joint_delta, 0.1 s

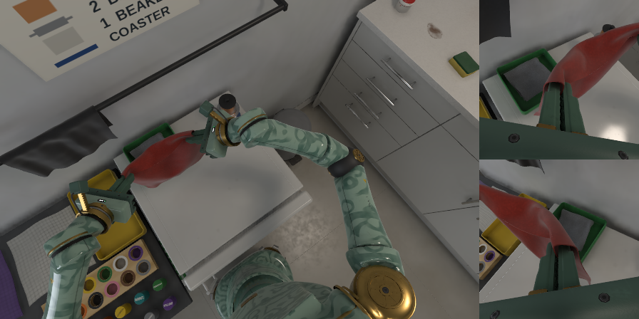R joints 73 38 -47 102 92 -80 31, 597 -121 1159, 56 55 -61, 70 -72 -1, 2. L joints 72 31 -46 101 87 -84 35, 595 73 1161, 56 -57 -60, -71 -71 1, 2. Torso joints 354. Base. Camera 307 -72 1795, 25 -18 -95, -58 -82 0

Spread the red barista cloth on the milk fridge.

R483492492478489510471498 L484494494475500512464503 B500500500
